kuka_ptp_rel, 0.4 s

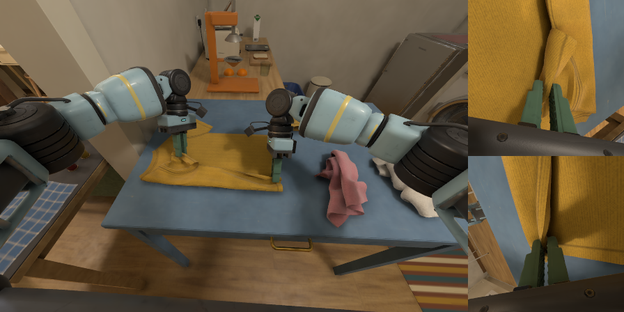R joints 117 18 -91 71 113 -106 -34, 497 -104 827, -55 0 -83, 83 -1 -55, 6. L joints 121 21 -93 54 107 -109 -82, 572 197 839, -48 -1 -88, -78 47 42, 11. Torso joints 325. Base. Head 3 48. Camera 219 4 1224, 67 3 -74, 5 -100 0

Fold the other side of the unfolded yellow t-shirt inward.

R: PTP_REL {A1 1.50, A2 4.07, A3 0.47, A4 10.44, A5 -6.25, A6 6.49, A7 4.64}
R: GRIP(20.3)
L: PTP_REL {A1 0.42, A2 3.73, A3 0.66, A4 8.35, A5 -3.04, A6 5.56, A7 3.67}
L: GRIP(19.6)
